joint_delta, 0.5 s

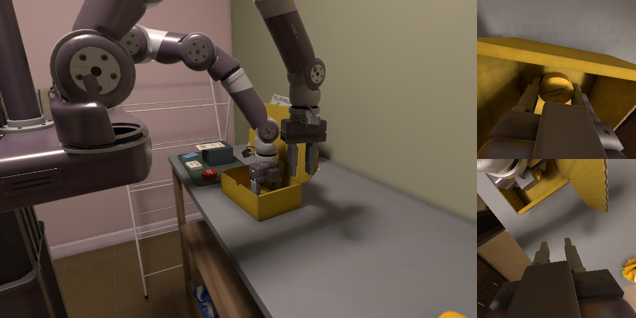R joints 2 31 28 88 0 33 -72, 474 -205 1022, 0 0 -100, 94 -35 -1, 32. L joints -29 69 17 61 -1 33 -62, 486 -46 868, -1 1 -100, -100 2 1, 61. Torso joints 844. Base. Camera 25 -677 1272, 47 82 -33, 86 -51 -3

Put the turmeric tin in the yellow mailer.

R500501500499500501500500 L500503499497500501500514 B500500500
